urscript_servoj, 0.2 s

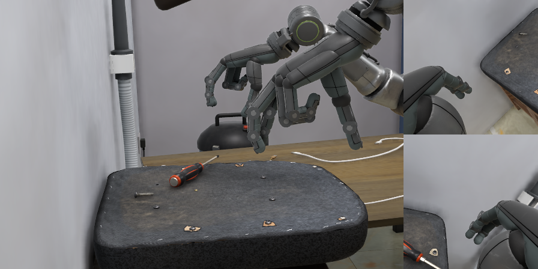R joints 56 -7 78 -18 -81 33, 857 -39 381, 30 10 -95, 93 -25 26, 65, tips 18 14 148, 28 97 149, 7 97 149, -12 48 79, -26 46 71. L joints 38 55 100 52 -96 18, 680 494 431, 0 0 -100, -100 0 0, 114, tips 18 13 147, 28 -124 148, 8 -124 149, -12 -47 79, -26 -46 71. Torso joints 480. Camera 677 1450 672, 16 -96 -23, -99 -15 -4
servoj([0.9715, -0.1256, 1.3635, -0.3160, -1.4085, 0.5760]) # right
rq_move(110) # right
set_thumb([0.018, 0.014, 0.148]) # right
set_index([0.028, 0.097, 0.149]) # right
set_middle([0.007, 0.097, 0.149]) # right
set_ring([-0.012, 0.048, 0.079]) # right
set_little([-0.026, 0.046, 0.071]) # right
servoj([0.6703, 0.9635, 1.7475, 0.9067, -1.6803, 0.3223]) # left
rq_move(0) # left
set_thumb([0.018, 0.013, 0.147]) # left
set_index([0.028, -0.124, 0.148]) # left
set_middle([0.008, -0.124, 0.149]) # left
set_ring([-0.012, -0.047, 0.079]) # left
set_little([-0.026, -0.046, 0.071]) # left
set_torso([0.480])

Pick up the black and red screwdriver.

servoj([1.0932, -0.1578, 1.0807, -0.3742, -1.2615, 0.7380]) # right
set_ring([-0.012, 0.048, 0.078]) # right
set_little([-0.025, 0.047, 0.071]) # right
servoj([0.6704, 0.9640, 1.7474, 0.9083, -1.6802, 0.3230]) # left
set_middle([0.007, -0.124, 0.149]) # left
set_ring([-0.012, -0.048, 0.080]) # left
set_little([-0.025, -0.047, 0.071]) # left
